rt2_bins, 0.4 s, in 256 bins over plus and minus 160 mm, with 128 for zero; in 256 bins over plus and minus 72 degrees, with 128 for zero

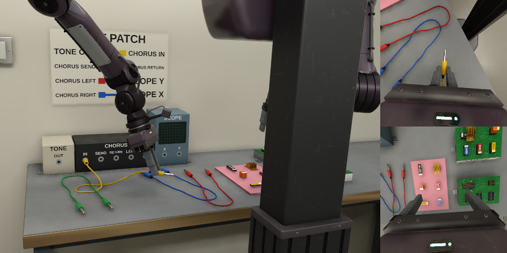R 371 -260 181, 24 0 -97, 0 -100 0, 110. L 321 172 83, -20 -31 -93, -84 55 0, 12. Base. Camera -706 473 440, 91 -36 -21, -36 -93 4

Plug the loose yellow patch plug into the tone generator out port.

0 128 129 128 128 128 128 0 164 175 135 127 128 179 255 128 128 128
